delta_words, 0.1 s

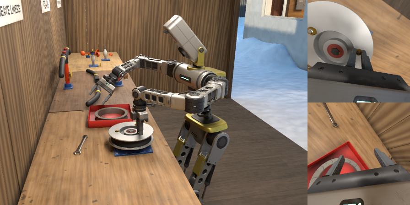R -350 584 1725, -60 71 -37, -80 -54 27, 90. L -68 643 1363, -1 100 0, 42 0 -91, 16. Base. Camera 753, 0 33 94, 100 0 0

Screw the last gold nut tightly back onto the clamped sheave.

R right 0 L right 3 down 2 cw 28 close 8 B500500500
